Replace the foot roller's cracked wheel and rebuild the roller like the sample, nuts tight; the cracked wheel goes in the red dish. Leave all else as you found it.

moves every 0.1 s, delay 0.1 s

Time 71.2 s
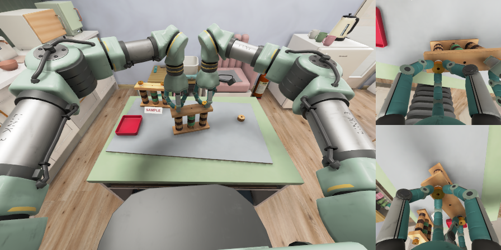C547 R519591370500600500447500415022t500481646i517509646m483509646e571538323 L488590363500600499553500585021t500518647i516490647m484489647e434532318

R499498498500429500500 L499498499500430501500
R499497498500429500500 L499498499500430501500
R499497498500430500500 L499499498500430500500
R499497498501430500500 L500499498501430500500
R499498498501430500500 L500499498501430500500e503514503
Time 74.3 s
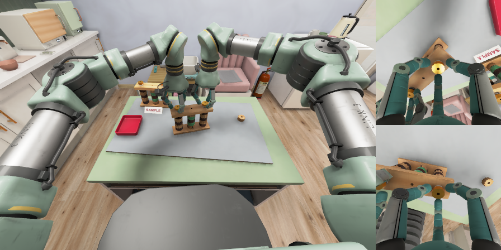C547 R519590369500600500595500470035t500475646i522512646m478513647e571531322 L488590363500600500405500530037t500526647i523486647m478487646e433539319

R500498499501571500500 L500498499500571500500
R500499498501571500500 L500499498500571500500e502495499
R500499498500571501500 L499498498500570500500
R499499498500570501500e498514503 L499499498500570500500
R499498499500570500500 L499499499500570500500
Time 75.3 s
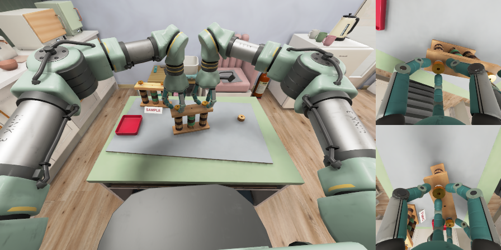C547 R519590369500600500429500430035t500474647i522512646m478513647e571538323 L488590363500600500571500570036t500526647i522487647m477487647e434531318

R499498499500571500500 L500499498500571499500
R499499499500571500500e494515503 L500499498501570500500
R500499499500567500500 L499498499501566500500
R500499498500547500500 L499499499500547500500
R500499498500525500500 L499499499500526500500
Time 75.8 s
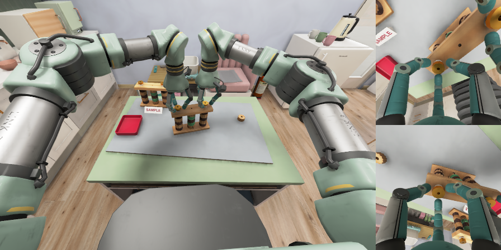C547 R519590369500600500403500523035t500474647i522512646m478513647e571543324 L488590363500600500597500477036t500526647i522487647m477487647e434528317

hold
hold
hold
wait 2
R500498499500497500500t500509500i493496500m507496500 L500499498500496500500t500491500i493504500m507504500
R500498499500491500500t500513500i490495500m511494500 L500499498500490500500t500488500i489506500m510506500
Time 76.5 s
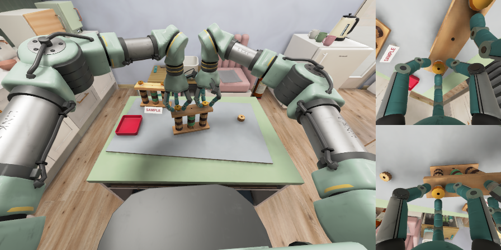C547 R519590369500600500406500535033t500476647i521512646m478512647e571544324 L488590363500600500594500465034t500525647i522488647m478487647e434528317

R500498499500472500500i490495500 L500499498500472500500t500488500m510506500
R500499499501452500500t500502498i498499498m503499498 L499498499500452500500t500498498i497502498m503502498e501509502
R499499499500437500500t500504496i495496496m506497495 L499499499500437500500t500496496i494504495m506504495
R499500499500431500500t500508494i491493493m511494492 L499500499500431500500t500493495i489506493m510507493
R499498499500430500500t500508496m510494494 L499499498500430500500i490505494m509506494
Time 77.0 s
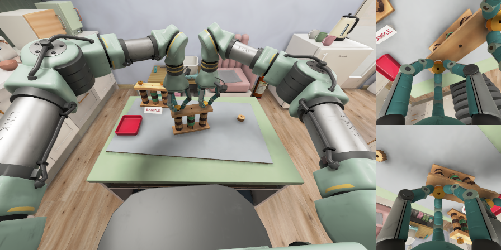C547 R519590370500600500402500481023t500481646i517510646m483510646e571540323 L488590363500600500598500519023t500519646i517491646m483490646e434530318

R500498498501429500500m509495496 L499498498500430500500i491504495m509506495
R500497498501430500500t500507497i491495496 L500498498500430500500i491504496
R500497498500430500500 L500498498500429500500
R500498498500430500500i491494496e496494500 L500498498500429500500e502512503
R500498498500429500500 L500498498500429500500
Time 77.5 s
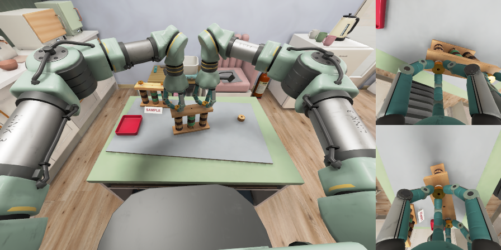C547 R519590369500600500465500406022t500482646i517510646m483509646e571535322 L488590363500600500535500594022t500519646i517491646m483490646e433533318

R500498498500429500500 L500498499500430500500
R500498499500429500500 L500498499500430500500
R500498499500430500500 L500498499500430500500
R500498499501430500500 L500498498500429500500
R500498499501430500500 L500498498500429500500
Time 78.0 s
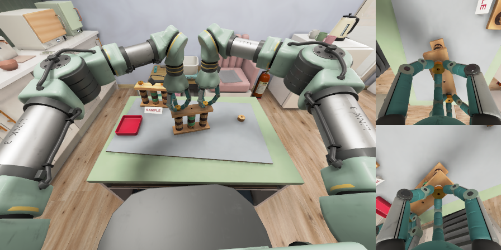C547 R519590369500600500570500429022t500482646i517510646m483509646e571532322 L488590363500600500430500571022t500519646i517491646m483490646e433537319

R500498498501430500500 L500498498500430500500e505513503
R500498498500429500500 L500498498500430500500
R500498498500429500500 L500498498499430500500
R500498499500429499500 L500498499500429500500t500494497i490503495m508507495
R500498499500432500500 L499498499500432500500
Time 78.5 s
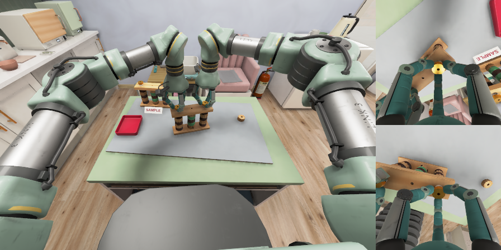C547 R519590369500600500599500513022t500482646i517510646m483509646e571528321 L488590363500600500401500487022t500519646i517491646m483490646e434542319

R500497499500444500500i492493495m510497495 L499497499500444500500
R500497498500460500500 L499497498500460500500
R499497498500478500500 L499497498500477500500
R499497498m508496496 L499497498t500497499i495502498m506504497
R499497498500497500500t500506498i491495496m507496497
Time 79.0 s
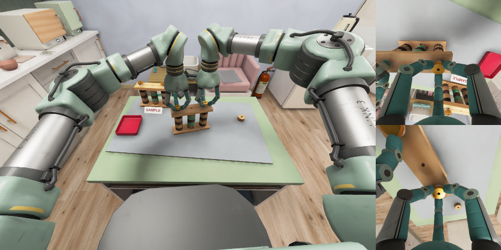C547 R519590369500600500570500572022t500482646i518509646m484510645e570527321 L488590362500600500431500428022t500519646i516490646m482491646e434545319

Rt500507497i490494495m508495496
hold
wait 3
L499497498
hold
hold
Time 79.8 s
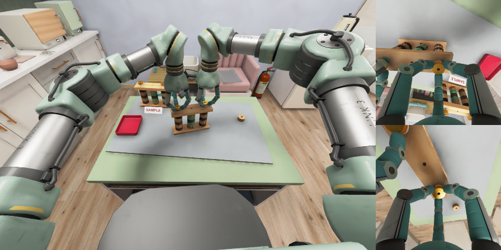C547 R518590369500600500569500572022t500481646i518509646m484509646e570527321 L488590362500600500431500428023t500519646i516490646m483490646e434545319

R500496498
R500495498
hold
hold
hold
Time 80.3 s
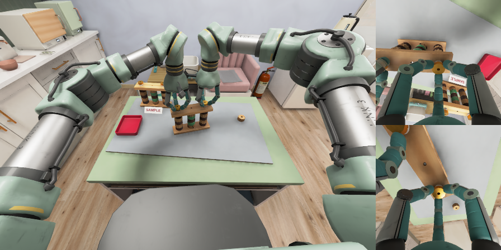C547 R519590369500600500569500572022t500481646i518509646m484509646e570526320 L488590362500600500431500428023t500519646i516490646m483490646e434545319

R500497499500503500500t500505498i492496497m506496498 L499497499500503500500t500497499i496502498m505503498
R500497499500507500500t500502499i497499499m502499499 L499497499500507500500t500499499i499501499m502501499
R500498498500514500500t500499500i501500500m499500500 L499497499500514500500t500501500i501500500m499500500
R500500498501522500500t500498500i502501500m498501500e498508503 L500498498500522500500t500502500i502499500m498499500
R500501498501538500500t500497500i503502500m497502500 L500499498500538500500t500504500i502499500m497498500
R500501498500553500500t500496500i503502500m497502500 L499500498500553500500t500504500i503498500m497498500e502496500
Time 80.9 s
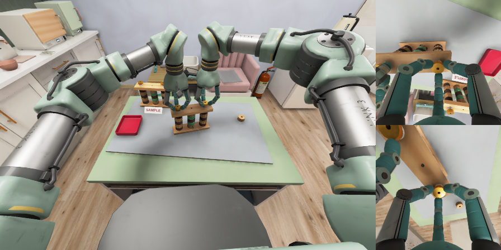C547 R518589369500600500581500559026t500480646i520510646m483510646e570528321 L488589363500600500419500441026t500521646i518489646m481490646e434543320

R500501499500565500500 L499500499500565500500
R500499499500569500500 L499499499500569500500
R500499499500570500500t500498500i500501500m499501500 L500499499500570500500t500501500
R500498498500570500500m498501500 L500498498500570499500i501499500m500499500
R500499498500571500500i500501500 L500499498500570499500t500501500
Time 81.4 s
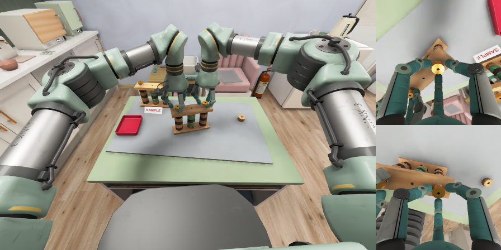C547 R519590370500600500592500460033t500475646i522512646m480512646e571530322 L488590363500600499408500540033t500525646i521488646m478488646e434539319

R499499498500571500500 L500498498500571499500i501500500m499499500
R499499498500571500500e498513503 L500499498501571500500
R499499499500570500500 L500498499501571500500i501500500
R500499498500570500500 L499499498501570500500
R500499499501570500500 L499499499500570500500
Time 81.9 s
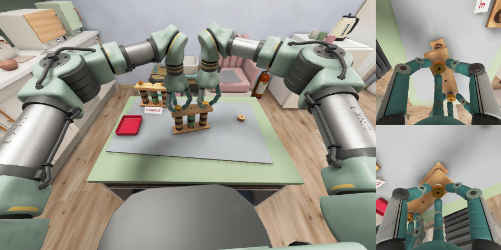C547 R519590369500600500523500403035t500475646i522512646m478513646e571534322 L488590363500600500477500597035t500525646i522487646m478487646e433534318

R500499498501571500500 L499499498500570500500e504496500
R500499498500571500500 L500499499500570500500
R499498498500570500500 L500498499500570500500
R499498499500570500500 L500498499500570500500
R499499499500570500500 L499498498500571500500
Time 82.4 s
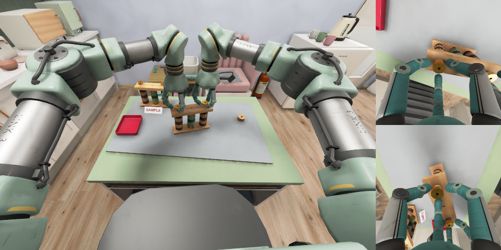C547 R519590369500600500422500437035t500475646i522513646m478513646e571538323 L488589363500600500578500563035t500525646i522487646m477487646e434531318

R500499499500571500500 L499499498500571499500
R500499498500570500500e495515503 L499498498500571499500
R500499498500567500500 L499499499500566499500
R499498498500547500500 L500499499500547500500
R500499499500526500500 L500499499500525500500
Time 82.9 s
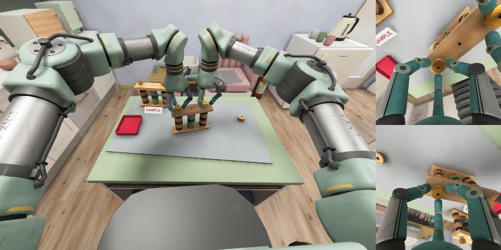C547 R519590369500600500403500523035t500475646i522513646m478513646e571543324 L488590363500600500597500477035t500525646i522487646m477487646e434528317

hold
R500499499
hold
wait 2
L499500498
hold
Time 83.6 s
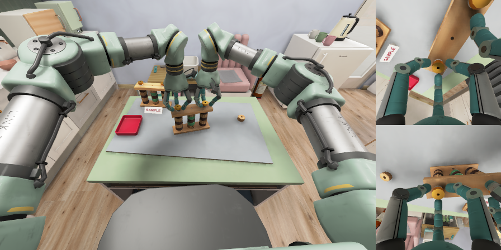C547 R519590370500600500407500536035t500475646i522513646m478513646e571543324 L488590363500600500594500465035t500525646i522487646m477487646e434528317

hold
hold
R500499498500497500500t500504500i497498500m503498500 L500499499500497500500t500497500i497502500m503502500
R500499498500491500500t500512500i490494500m509495500 L500499499500491500500t500489500i490506500m510506500
R500498498500472500500 L500499498500472500500
R500498499501452500500t500501500i499500500m501499500 L500499498500452500500t500495500i496503500m505503500
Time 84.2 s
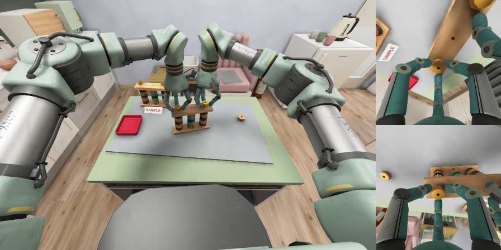C547 R519590369500600500405500530025t500481647i518510647m481511647e571543324 L488590363500600499595500470025t500520646i518490647m482490647e434528317

R499498499500436500500t500501498i498499498m504497497 L499499498500437500500t500499498i497502497m502501498e501510503
R499499499500431500500t500503496i496498496m507496495 L499500499500432500500t500496496i492505494m506503495
R499499498500430500500t500505497i494497496m508496496 L499500499500430500500t500494496i489506494m508505495
R499498498500430500500t500506497i494497496m508496496 L499498498500430500500i490505495m507504496
R499498498500429500500i493497497m509496496 L499498498500429501500i491505496
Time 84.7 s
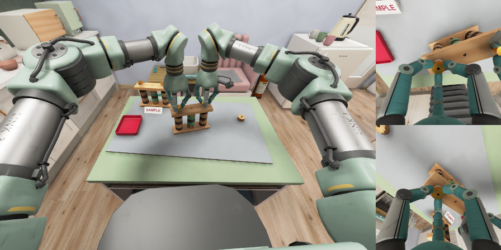C547 R519590369500600500424500435022t500481646i516508645m482509646e571538323 L488590363500600500576500565022t500519645i517490646m484491645e433531318

R499497498500429500500 L499498498500429501500
R499498498500429500500t500506497 L499498498500429500500e502513503
R499498498500430500500 L499498498500430500500
R499498498501430500500 L499498498500430500500
R499497498500430500500e496496500 L499498499500430500500
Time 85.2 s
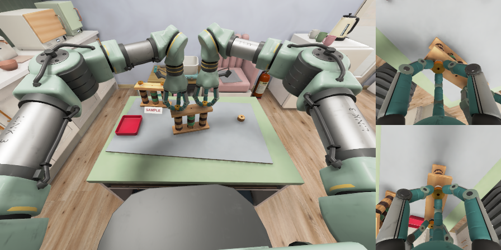C547 R519590369500600500506500400022t500481645i516508645m483510646e571533322 L488590363500600500494500600022t500519645i517491646m484492645e433535318

R500497498500430500500 L499498498500429500500
R500498498500429500500 L499498498500429500500
R500498499501429500500 L499498498500429500500
R500498498501429500500 L499498498500430500500
R500498499500430500500 L500498498500430500500
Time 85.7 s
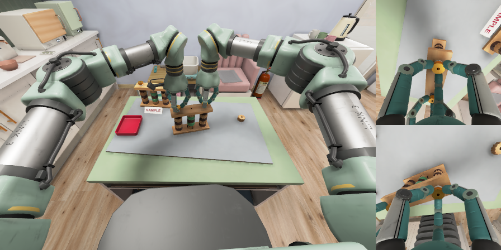C547 R518590369500600500589500454022t500481645i516508645m482510646e571531321 L488590363500600500411500546022t500519645i517490646m483491645e433539319

R500498499500430500500 L500498498500430500500
R500498499500430500500 L500499498500430500500i492507496m508503497e505514502
R500498498500432500500 L500498499500432500500
R501497498500444500500 L500498499499444500500
R501496499500460500500 L500497499499459500500
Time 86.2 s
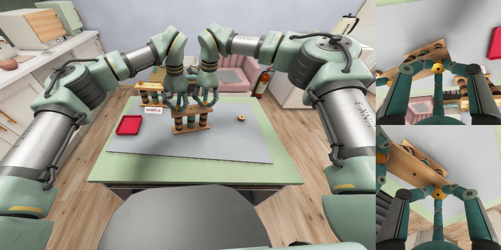C547 R518590369500600500586500550022t500481645i516508645m482510646e570527321 L488590363500600500414500450022t500519645i517491646m484491645e434544320

R501496499500478500500 L500497498500478500500
Rt500505498i495498497m508496496
R500497498501497500500t500506498i494498497m509496496
L498497498500499500500i490505495m505504497
hold
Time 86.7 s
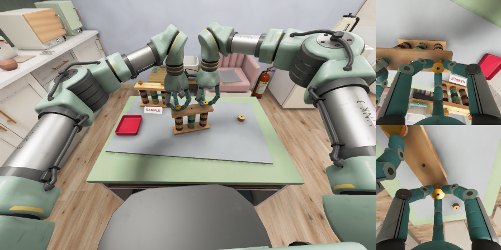C547 R519590369500600500569500572022t500481646i516508645m483510646e570527320 L489590362500600500430500428022t500519645i518491646m485491645e434544319

hold
hold
L499499498
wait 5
Ri493498497m508495495
hold
Rm508495496 Li491507495m506503497
R500497498500502500500t500503499i497499499m504498499 L499498498500502500500t500498499i496503498m503501499
R500497498500505500500t500499500i501500500m500500501 L499497499500505500500t500501500i500499500m499500500
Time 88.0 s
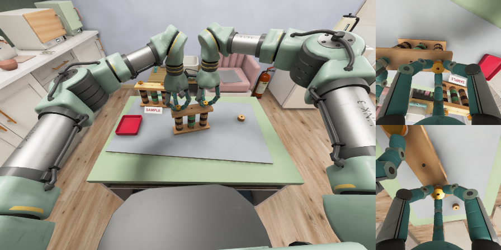C547 R519590369500600500569500572022t500481646i516508645m483510645e570527321 L488590363500600500431500428022t500519645i518490646m484491645e434544319

R500497498500510500500t500498500i502501500m499501500 L499497499500511500500t500502500i501499500m498499500
R500498498500517500500t500497500i502502500m498501500 L500498498500517500500t500503500i502499500m497499500
R499499498500531500500t500497500i502502500m497502500 L500499498500531500500t500503500i502499500m497498500
R499500498500548500500m498501500 L500500498500548500500
R500500499500561500500 L500500499500562500500
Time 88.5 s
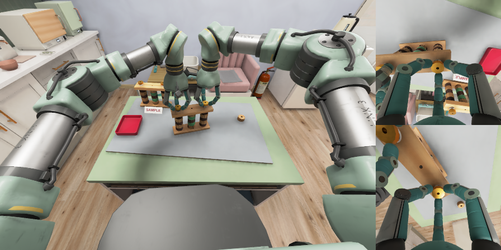C547 R519589369500600500585500552029t500477646i519510646m480511646e571527321 L488589363500600500415500447029t500522645i520488647m481490646e434542320

R500500499500568500500t500499500i502501500 L500499498501568500500t500501501i501499500m498499501
R500499498500570500500t500498500i502502500m499501500 L500498498501570499500t500502501i501499500m498499501
R500499498500570500500i502502501 L500498498500570499500t500502501
R500498498500570500500m498501501 L499498499500570500500t500502500i501500500m498499500
R500499499500570500500 L499499499500570500500
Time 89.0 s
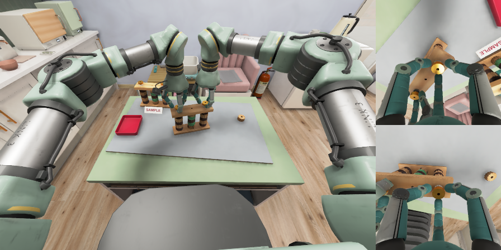C547 R519590369500600500586500449034t500475646i522512646m479512646e571529321 L489590363500600500414500551034t500525646i522487647m479488646e433537319

R500499499500570500500 L500499498500570500500t500501500m499499500
R499499498500570500500e498513503 L500499498500570500500e503495499
R499498498500570500500 L500499498500570500500
R499499498500571500500 L499499499501571500500
R500499499500571500500 L500498499500571500500
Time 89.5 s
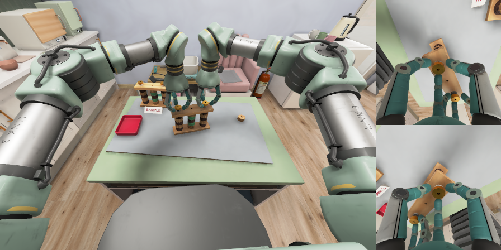C547 R519590369500600500501500400035t500475646i522512647m478513647e571533322 L488590363500600500499500600035t500526646i522487647m478487646e433533318

R500499499501571500500 L499499499500570500500
R500498498501570500500 L500498498500570500500
R500499498500570500500 L499499498500570499500
R499499498500570500500 L500499498500571499500
R499499499500570500500 L499498499500570499500
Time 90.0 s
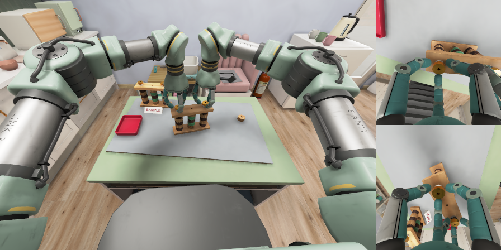C547 R519590369500600500421500439035t500475646i522512647m478513647e571537323 L488590363500600500579500561035t500526646i522487647m478487646e434530317

R499499499500570500500 L499498499501570500500
R500498499500570500500 L499498499500570500500
R500499498500556500500 L500499498500556500500
R500499498500534500500 L500499499500534500500
L500499498
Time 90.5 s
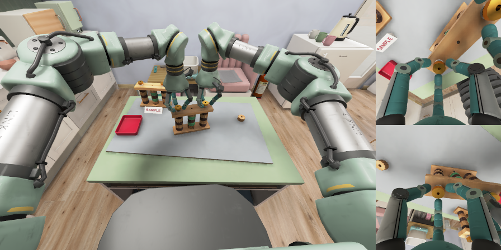C547 R519590369500600500404500529035t500475646i522512647m478513647e571541323 L488590363500600500596500471035t500526646i522487647m478487646e435527317

hold
hold
Ri499500500m501499500 Li499500500
R500499499500497500500t500508501i492496500m509495500 L499499499500497500500t500491500i492505500m507504500
R500499499500491500500t500511501i490494500m511494500 L499499499500491500500t500488500i489506500m510506500
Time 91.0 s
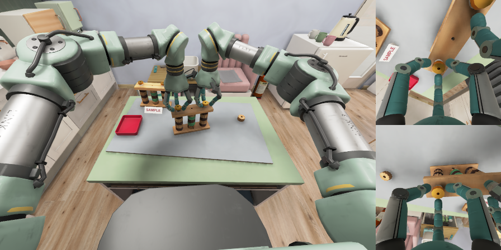C547 R519590369500600500406500534032t500476646i521512647m479512647e571541323 L488590363500600500594500466033t500524646i521488647m479488646e434527317

R500499499500472500500t500511500i490494500m507496499 L499499499500472500500t500489500m510506500e501509502
R499498498500452500500t500502499i499499499m503499499 L499499499500452500500t500499499i497501498m502501499
R499499498500437500500t500504497i495497496m507496496 L499500499500437500500t500496496i494504494m505503495
R499499499500431500500t500507496i491493494m512493494e498493499 L499500499500431500500t500493494i490507492m508505493
R499499499500430500500t500510495i489492493m514492492 L499499498500430500500t500493496i491506494m508505495
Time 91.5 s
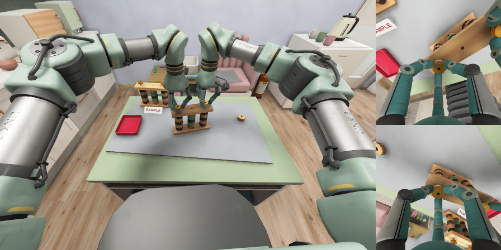C547 R519590369500600499408500461022t500481647i516510646m484509647e571538323 L488590363500600499592500539022t500520646i516491645m484490645e434529317

R500498498501429500500i489493494m513493493 L500498498500429500500i492505496
R500498498501430500500m512493494 L500497498500429500500
R500498498500430500500i490493495 L500497498500429500500
R500498499500430500500 L499498499500430500500
R500498499500429500500 L500498499500430500500
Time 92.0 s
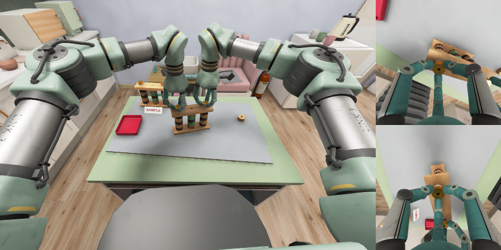C547 R519590369500600500476500403021t500481647i516510646m484509647e571534322 L488590363500600500524500597022t500520646i516491646m484490645e433532318

R500498499500429500500 L500498499500430500500e503512503
R500498498500429500500 L500498498500429501500
R499498498500430500500 L499498498500429501500
R499498499500430500500 L499499498500429500500
R500498499501430500500 L499499499500430500500i493506496m506506496
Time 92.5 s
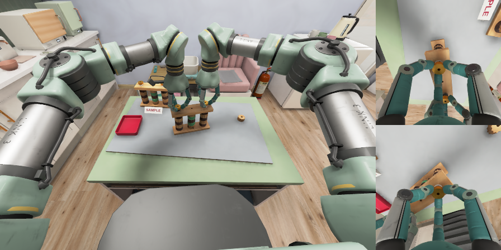C547 R519590369500600500571500429021t500481647i516510646m484510647e571530322 L489590363500600500429500571022t500520646i516490646m484490645e433536319

R500499499500430500500e496499500 L499499499500430500500
R499499498501429500500 L499499499500430500500
R499499498500429500500 L499499499500429500500
R499498498500429500500 L499499498500429500500e503516502
R499498499500432499500 L498498498500432500500
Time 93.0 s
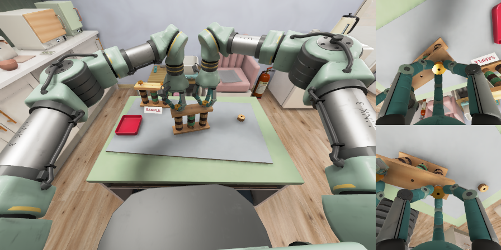C547 R519590369500600500597500524021t500481647i516510646m484510647e570528321 L489589363500600500403500476022t500520646i516491646m484491645e433540319

R499497499500444500500 L498498498500444500500
R499497499500460500500 L498497499500460500500
R499497498500478500500 L499497498500478500500
Ri490492495m511491494 L499497498500490500500
L499498498t500494498i494506497m505504498
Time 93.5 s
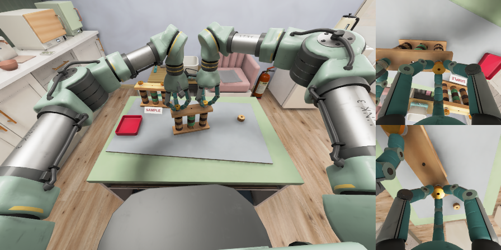C547 R519589369500600500569500572021t500481647i516510646m484510647e570526321 L489589363500600500431500428022t500520646i516491646m484491645e434544320

Lt500495498i495505497m504504498
Lt500494498i494506497m505505498
Lt500495498i496504498m503503499
L499497499
L499496499
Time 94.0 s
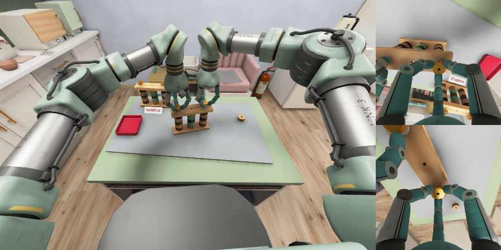C547 R519590369500600500569500572022t500481647i516509646m484509647e570526321 L488589363500600500431500427023t500520646i516491646m483490646e434544320

hold
hold
hold
hold
R500498499500502500500t500505498i495496497m506496497
R500498499500506500500t500501500i499500500m501500500
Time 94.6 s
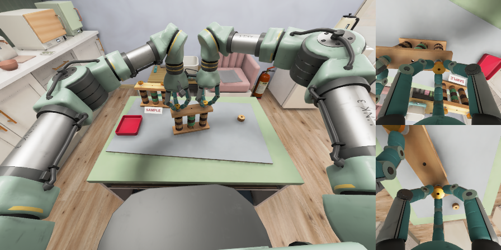C547 R519589369500600500569500572022t500481647i516509646m484509647e570526321 L488589363500600500431500427023t500520646i516491646m483490646e434543320

R500499499500513500500t500498500i501501500m499501500
R499500498500522500500t500497500i502501500m498501500
R500500498501538500500t500496500i503502500m497502500
R500499498501554500500t500495500i505502500m494503500
R500498498501565500500t500497500i504502500
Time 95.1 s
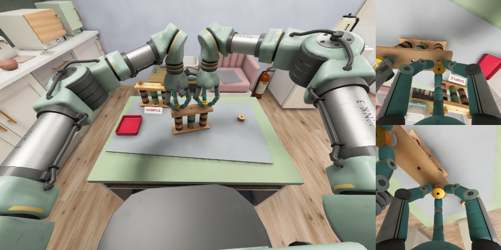C547 R519590369500600500592500540030t500476647i519512647m480511647e570527321 L488589363500600500431500427023t500520646i516491646m483490646e434543320

R499499498500569501500m497502500
R500499499500570500500e498512503
R500499499500571501500m500500499
R500499499500571500500
R500499498500571500500
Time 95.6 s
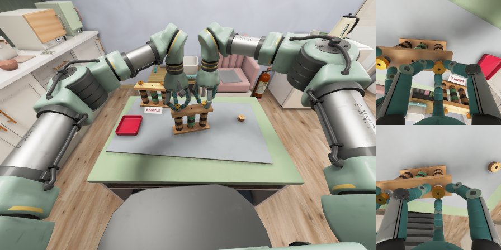C547 R519590370500600500582500443035t500474647i522513647m477513647e571530321 L488589363500600500431500427023t500520646i516491646m483490646e434543320

R499499498500570500500
R499498498500570500500
R500498499500570500500
R500499498500570500500
R500499499500571500500
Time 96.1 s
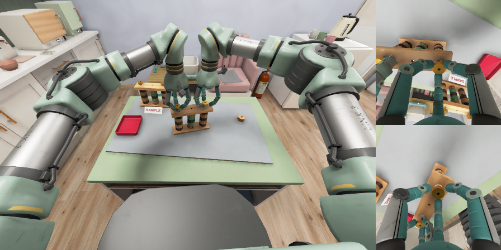C547 R519590369500600500494500400035t500474647i522513647m477513646e571533322 L488589363500600500431500427023t500520646i516491646m483490646e434543320

R499499498500571500500
R499499499500571500500
R500499498500570500500
R500499498500570500500
R500498498500570500500e498515502
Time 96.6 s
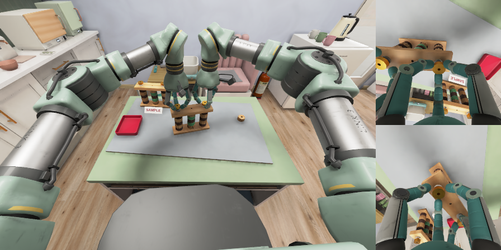C547 R519590369500600500411500454035t500474647i522513647m477513646e571537323 L488589363500600500431500427023t500520646i516491646m483490646e434543320

R500499499500570500500
R499499499500567500500
R499499499500548500500
Li497504498m503504498
hold
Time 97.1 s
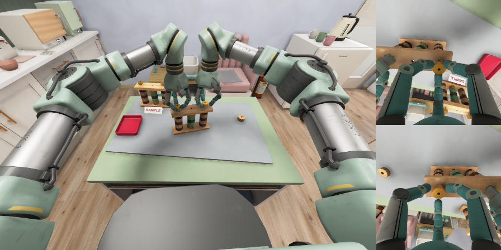C547 R519590369500600500406500534035t500474647i522513647m477513646e571541323 L488589363500600500431500427023t500520646i516491646m483490646e434543320

hold
hold
R500499498500497500500t500509500i493496500m507496500
R500499498500491500500t500513500i489494500m510494500
R500499498500472500500m510494500
